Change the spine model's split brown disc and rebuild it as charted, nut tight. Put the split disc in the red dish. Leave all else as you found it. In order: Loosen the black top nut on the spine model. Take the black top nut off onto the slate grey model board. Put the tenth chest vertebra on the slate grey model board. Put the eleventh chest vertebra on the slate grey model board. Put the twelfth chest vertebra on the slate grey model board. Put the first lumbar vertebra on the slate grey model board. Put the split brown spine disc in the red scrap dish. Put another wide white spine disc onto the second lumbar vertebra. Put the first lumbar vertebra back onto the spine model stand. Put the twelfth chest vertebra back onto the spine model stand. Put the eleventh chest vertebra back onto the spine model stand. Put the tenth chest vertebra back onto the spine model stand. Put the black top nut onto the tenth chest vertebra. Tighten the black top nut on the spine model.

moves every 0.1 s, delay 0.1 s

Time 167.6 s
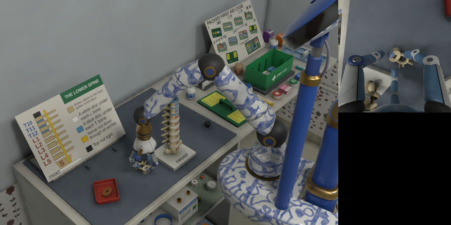C537 R472812571500600500428500569050t500467646i528516646m471516647e533695570

R500512500m505498500
R501507500t500504500i496498500m504498500
R500502500t500504500i496498500m503498500
Rt500504500i496498500m504498500
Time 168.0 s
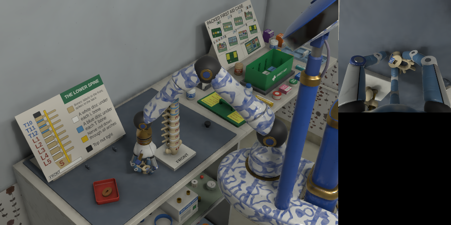C537 R472817571500600500428500570041t500471646i524514646m476514646e530697570

Rt500504500i496498500m504498500
Rt500504500i496498500m504498500
Rt500504500i496498500m499500500
Rt500504500i501500500m498501500
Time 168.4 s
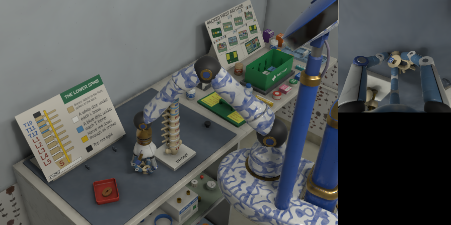C537 R471817571500600500428500570032t500476646i521512647m479512647e530697570

Rt500504501i501501500
Rt500501500i497498499m503498499
R500492501t500503498i492495497m508496497
R500479501t500502498i493496498m506496498
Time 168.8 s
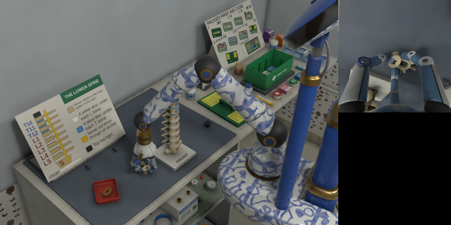C537 R471816571500600500428500570031t500479647i521512647m478513647e530697570

R500464500500499500500t500503498m506497498
R500453500499498499500t500505498i493497497m507497498
R500446500499498499500i492496496m508496497
R500445500499498498500t500506498i491495496m509495497
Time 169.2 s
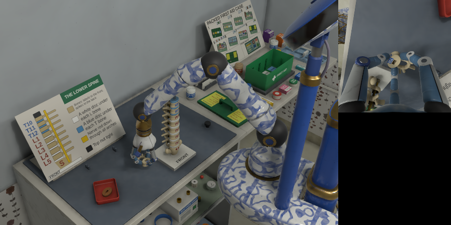C537 R471803571500600500427500569029t500479646i519511647m479512646e536691569

R500445500498498498500t500507498i490494496m510494496
R499445501498497498500t500507497
R499445500499497498500
R500445500499497497500
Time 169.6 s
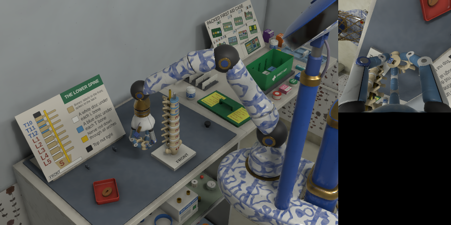C537 R472783571501600498425502566028t500479646i519510646m480511646e545684567

R500445500498498497500
R500445501498498498500
R502445503499497498500
R505446505499497498500
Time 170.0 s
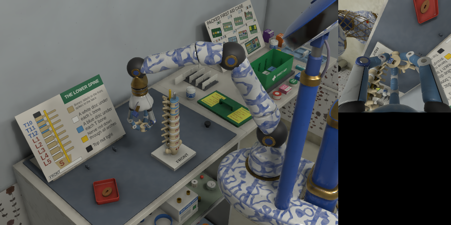C537 R472759571504600496423505563028t500479646i519510646m480511646e549681566

R512450510498497497500
R520454516498496497500
R528462522498496497500
R536472528499497497500
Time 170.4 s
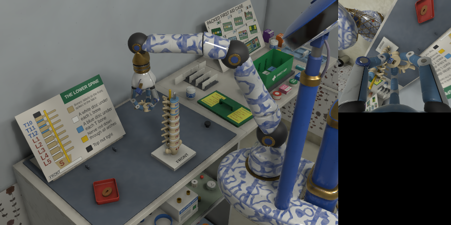C537 R477735575507600494420509559028t500479646i519510646m480511646e552680566

R540483532499497497500i490493495m510493495
R542491533499497498500
R538496529499498498500
R530499523499499498500
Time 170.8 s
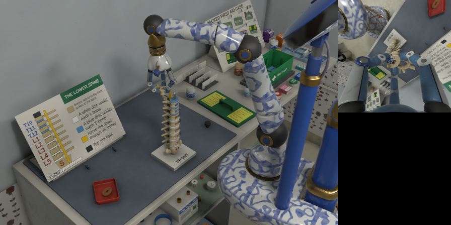C537 R493727587509599493417512555028t500479646i519510646m480511646e563675566

R518501515
R508501507
hold
hold
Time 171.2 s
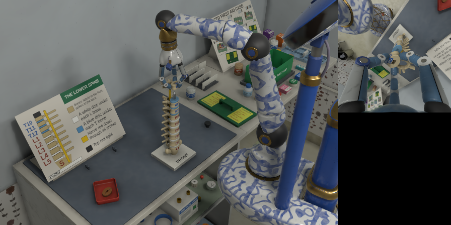C537 R501727594511599492417513554028t500479646i519510646m480510646e568674566

R499500500500499499500
R499503500500498499500
R498508500500496500500
R498510501500495500500
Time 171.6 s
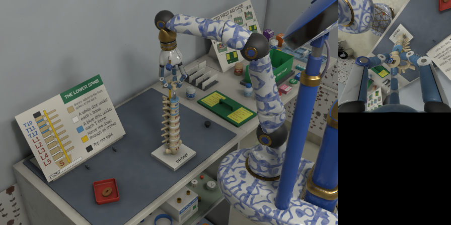C537 R501727594512599492416514553028t500479646i519510646m480510646e567674566

R498509501500496500500
R499508500m509493496
R500507500501499501500
R500506500501500502500
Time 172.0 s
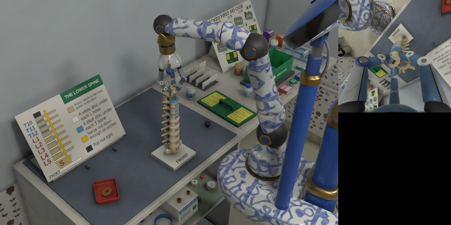C537 R500731594513599493414514548028t500479646i519510646m480510646e567674567

R500505500
R501503500501504501500
R501501500501508501500
R501500500501512502500
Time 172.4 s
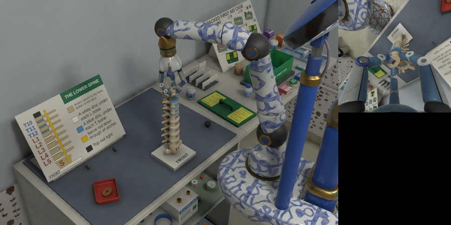C537 R500733594511599494414512550028t500479646i519510646m479510646e568674566

R501500501501514502500i491493495
R501501500501513501500
R500500500501510501500
R500500500
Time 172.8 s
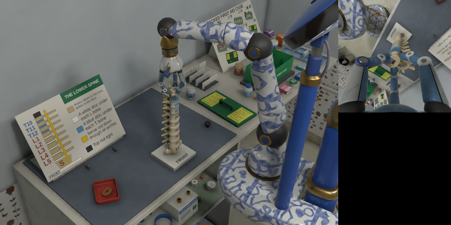C537 R501734594507600494425510565028t500479646i519509646m479510646e570673565

hold
hold
hold
R500500500501500501500
R501501500502500502500
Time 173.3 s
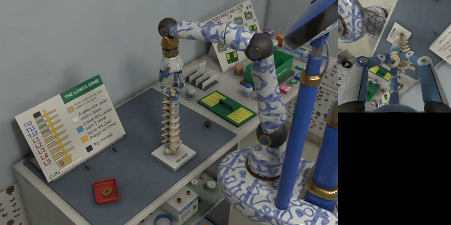C537 R500734594506600494427509568028t500479646i519509646m479510646e570673564

R501502499503500503500
R501502499503500503500
R501501499503500503500
R501502499502500502500
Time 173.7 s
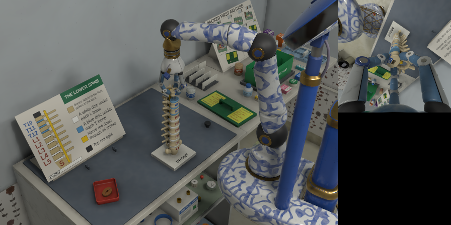C537 R501735594503600497427504568028t500479646i519509646m479510646e573672562

R501505499501500502500i492493496m509493496
R500508500501500501500
R500511500
R500511500t500506498i494495497m507495497
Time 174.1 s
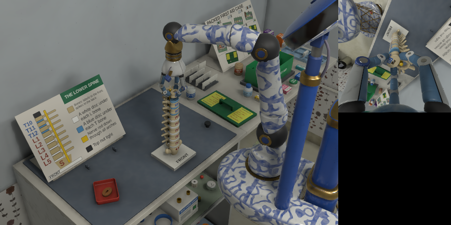C537 R501737594500600500427500569028t500478646i519509646m479510646e575671561

R500507500t500502499i498498499m502498499
Rt500499500i500501500m499500500
Rt500499500i501501500m499501500
Rt500498500i502501500m498501500
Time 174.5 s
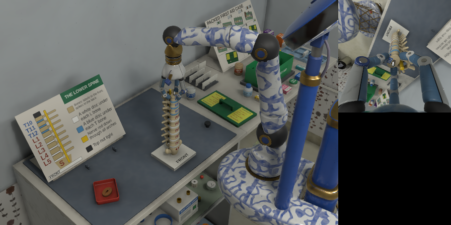C537 R501740594500600500427500569029t500478646i520509646m479510646e574671561

Rt500498500i502501500m498501500
Rt500495500i505503500m495503500
Rt500491500i508506500m493505500
Rm495505500
hold
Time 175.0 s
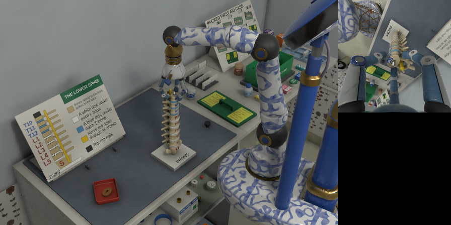C537 R501740594500600500427500569042t500471646i525513646m473513646e575671561

hold
Rt500499500i501501500
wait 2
R500487500
R500475500
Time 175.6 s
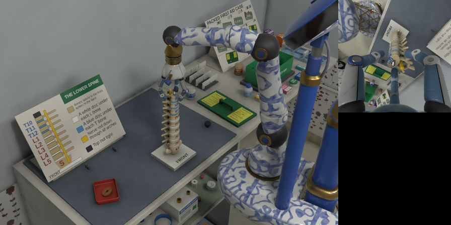C537 R501739594500600500427500569052t500466646i529517646m471517646e575671561

R501471500
R500475500
R500485500
R500495500
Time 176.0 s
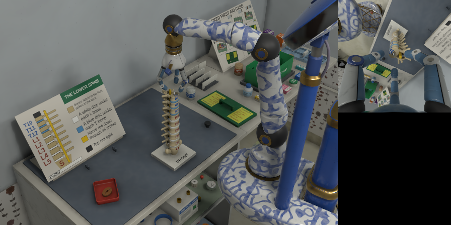C537 R501729594500600500427500569052t500466646i529517646m471517646e575671561

hold
hold
R508500510500497500500t500501500i499500500m501500500
R517500521500493500500t500503499i495498499m505498499
R527500532499488500500t500502500i498499500m502499500
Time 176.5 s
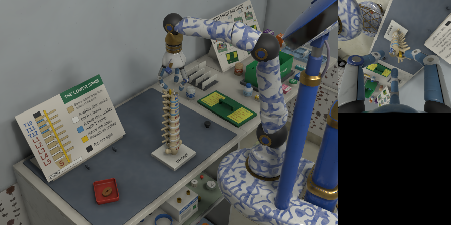C537 R501728594500600500427500568052t500466646i529517646m471517646e575671561

R532501539500485500500i499499500m501499500
R534504542500483500500t500504500i495497499m505497499
R533508541500483500500t500499500i500500501m500500501
R531512540500482500500t500503499i496498499m504498499
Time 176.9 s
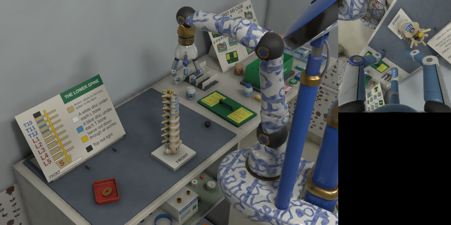C537 R514729611500600500414500551045t500469646i526515646m474515646e579671562

R530515538500481500500t500500501i501501501m498501501
R528519534501481500500
R525523531501482500500t500500501
R522527527501482499500
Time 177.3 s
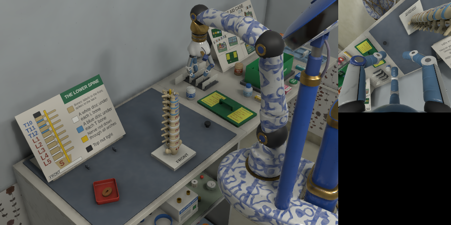C537 R525734625499600499404500529042t500470646i525514646m475514646e579671565

R520532525500481499500
R517536522500481500500
R515539519501481501500
R512543515501482500500e500504516
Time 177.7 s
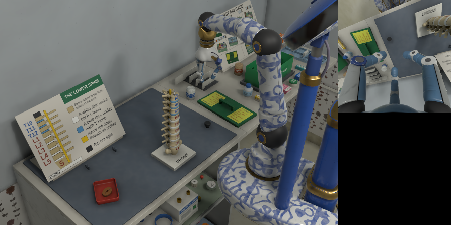C537 R535749638500600499400500499044t500470647i526515647m474515647e578673571

R510546512501482500500
R507550509501482500500
R505552505501482500500
R503553502500483500500
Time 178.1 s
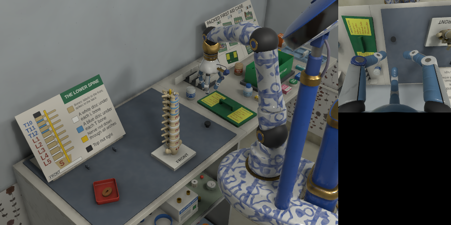C537 R540768644500600499404500472044t500470647i526515647m474515647e577675579

R501553501500484501500
R499553500501484501500
R499550499501485500500
R500542499501488500500
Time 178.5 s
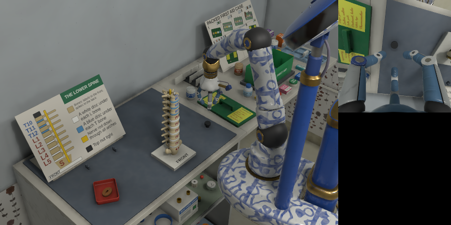C537 R541788645500600499412500452044t500470647i526515647m474515647e574680589

R500531499501491500500
R500516499
hold
R500500500500500501500
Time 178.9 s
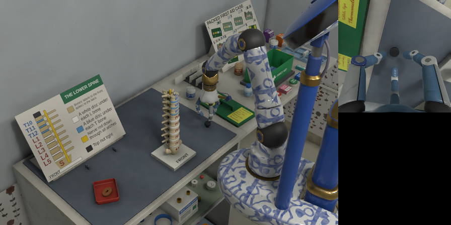C537 R541805645501600500421500438044t500470647i526515647m474515647e571685596

hold
R500500500500500500500
hold
hold
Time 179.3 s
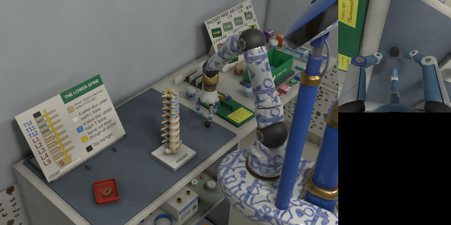C537 R541805645500600500421500438044t500470647i526515647m474515647e571685596

R500507500
R500515500
R500519501
R500517500t500504500i497498500m503498500
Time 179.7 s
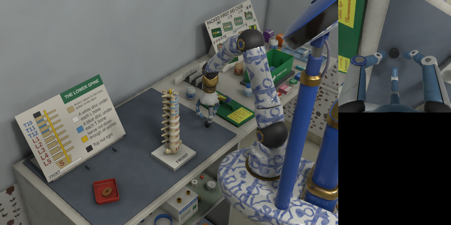C537 R540808645500600500421500438044t500470647i526515647m474515647e570686598

R500514500t500506500i495497500m505497500
R500512500t500506500
R500507500t500506500i495497500m505497500
Rt500506500i495497500m505497500
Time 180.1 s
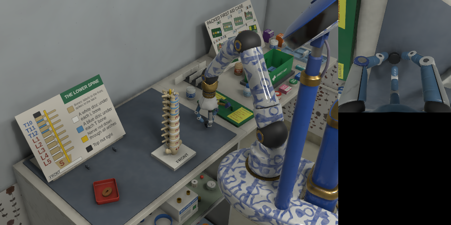C537 R540814645500600500421500438034t500476647i522513647m478513647e568689601

Rt500506500i495497500m505497500
R500500500t500501500i498498500m501499500
R500498500t500504498i495497498m505497498
R500486500t500508496i491495495m509495495
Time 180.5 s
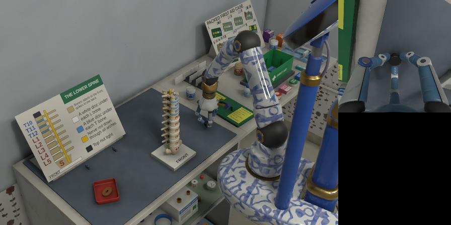C537 R540815645500600500421500438027t500480648i519511648m481511648e568689601

R500471500500498500500i490495495m510494495
R500458500500492500500i491495496m509495496
R500451500500485500500t500506497i492495496m508495496
R500448500499481500500
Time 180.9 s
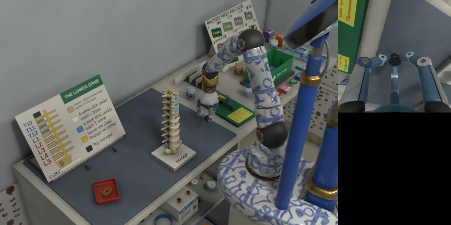C537 R540807645500600500423500436025t500481647i518511647m481511647e572684596

R500447500499480500500i493496497
R500446501499480500500m507496497
R499447500499480500500t500506498
R498449498499480500500
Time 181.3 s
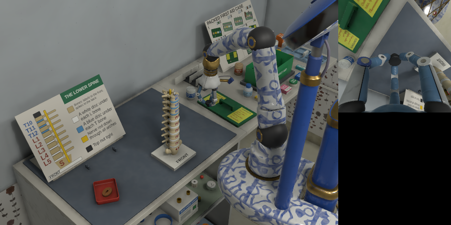C537 R540785645500600500442500418025t500480646i518510647m481510646e578677585

R496451497500480500500
R495454495500480500500
R493456492499480500500
R491459489499480500500
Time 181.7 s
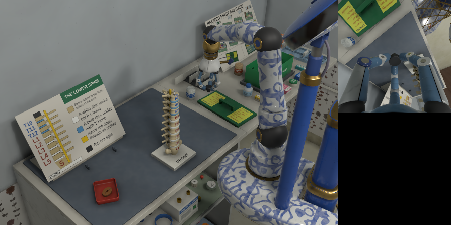C537 R540763644500600501468501405025t500480647i518510647m481511646e581674577

R489462487499480500500
R487465485499480500500
R486467483499480499500
R484471480500480500500
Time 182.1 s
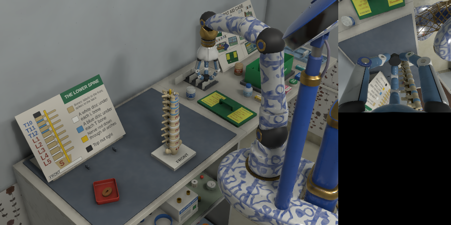C537 R535745638500600500500500400025t500480647i518510647m481511646e582672572

R482473478500480500500
R480476475499481500500
R478479473499481500500
R476483470499480500500
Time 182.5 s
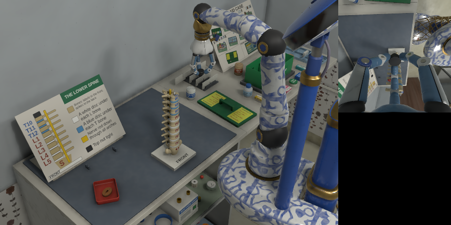C537 R528733628500600501529501404025t500480647i518510647m481511646e581671567

R475485467500480500500
R472489464500481500500
R470492462499481500500
R468495460499480500500
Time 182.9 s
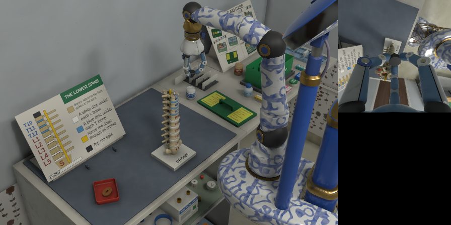C537 R518727616500600501552501415025t500480647i518510647m481511646e580671564

R468497459499481500500
R472499464499485500500
R479499474499489501500
R489500487499494501500
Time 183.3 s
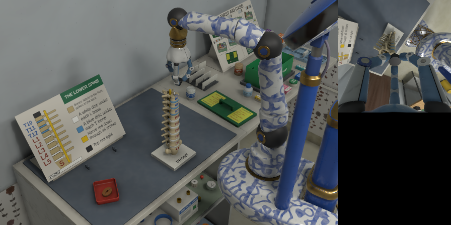C537 R504725597501600500575500434025t500480647i518510647m481511646e577671564

hold
R500500500
hold
R500501500
